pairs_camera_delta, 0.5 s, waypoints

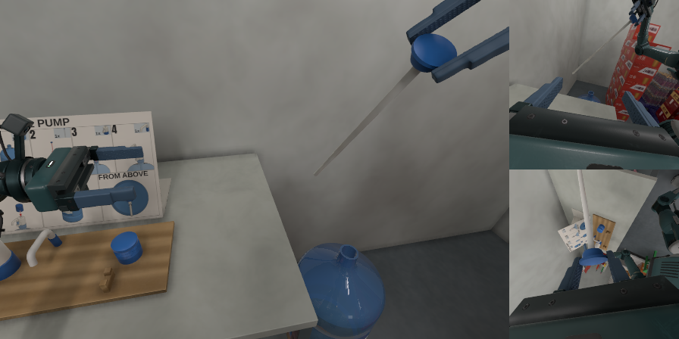R 195 -131 264, -71 42 56, 31 91 -28, 45. L -206 2 403, 96 -9 26, 27 56 -78, 110. Base. Camera 1353, 0 -82 -57

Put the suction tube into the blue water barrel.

R: position x=+29 y=-27 z=+57 rotation rx=-24.1 ry=+17.1 rz=+18.1 grip=-10 | L: position x=+0 y=+0 z=+0 | base forward=+0 left=+0 turn_left=+0.0
